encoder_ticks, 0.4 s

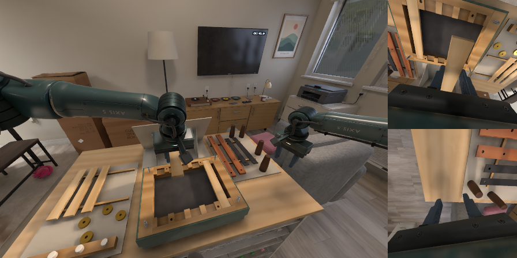R joints 107 55 -116 87 -88 77 -90, 522 -377 190, 8 -12 -99, 87 50 1, 50. L joints 113 25 -103 109 -89 82 -83, 446 68 271, 28 8 -96, -24 97 1, 35. Torso joints 412. Base. Camera 119 1 583, 86 1 -52, 1 -100 0
3263,2677,724,3035,1044,2929,1024,50,3331,2330,871,3290,1040,2987,1104,35,412,0,0,2048

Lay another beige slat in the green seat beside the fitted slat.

3263,2677,724,3034,1044,2929,1024,50,3284,2138,880,3172,1025,2980,1185,0,412,0,0,2048
